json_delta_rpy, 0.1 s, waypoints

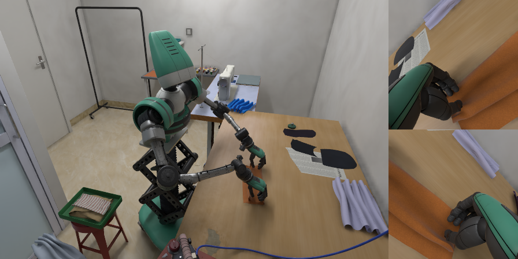R 565 -149 827, 1 1 -100, 95 32 1, 15, tips 15 32 124, 21 62 125, 4 62 126, -13 62 122, -28 65 109. L 529 78 828, 0 0 -100, -100 -8 0, 16, tips 15 -32 124, 21 -63 126, 4 -62 125, -12 -63 122, -27 -65 109. Base. Camera 613 -1075 1731, -33 80 -51, 93 38 -1

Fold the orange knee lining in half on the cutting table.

{"right": {"position": {"x": 0.8, "y": 0.0, "z": -1.0}, "rotation": {"roll": 0.1, "pitch": -0.2, "yaw": 0.0}, "grip": 0.27, "thumb": {"thumb_x": 0.0, "thumb_y": -5.8, "thumb_z": 0.0}, "index": {"index_x": 0.0, "index_y": 5.4, "index_z": 0.0}, "middle": {"middle_x": 0.0, "middle_y": 5.4, "middle_z": 0.0}, "ring": {"ring_x": 0.0, "ring_y": 5.4, "ring_z": 0.0}, "little": {"little_x": 0.0, "little_y": 5.4, "little_z": 0.0}}, "left": {"position": {"x": -1.0, "y": 0.7, "z": -1.4}, "rotation": {"roll": 0.2, "pitch": -0.3, "yaw": 0.0}, "grip": 0.22, "thumb": {"thumb_x": 0.0, "thumb_y": 2.9, "thumb_z": 0.0}, "index": {"index_x": 0.0, "index_y": -2.0, "index_z": 0.0}, "middle": {"middle_x": 0.0, "middle_y": -2.9, "middle_z": 0.0}, "ring": {"ring_x": 0.0, "ring_y": -3.0, "ring_z": 0.0}, "little": {"little_x": 0.0, "little_y": -2.9, "little_z": 0.0}}, "base": {"forward": 0.5, "left": 0.0, "turn_left": 0.0}}
